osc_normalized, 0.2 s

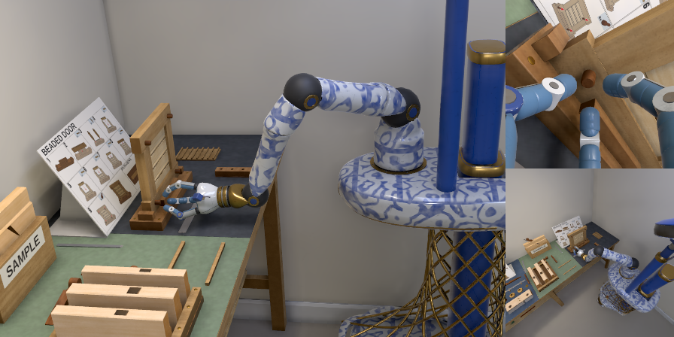R 696 199 63, 99 0 -10, 5 -86 50, 26, tips 0 -21 147, 18 11 147, -18 11 147. Base. Camera 121 1714 908, 19 -88 -43, -98 -17 -8

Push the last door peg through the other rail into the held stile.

[-0.057, 0.005, 0.084, 0.000, 0.000, 0.000, 0.34, 0.000, -0.071, 0.000, 0.063, 0.032, 0.000, -0.062, 0.031, 0.000, 0.000, 0.000, 0.000]
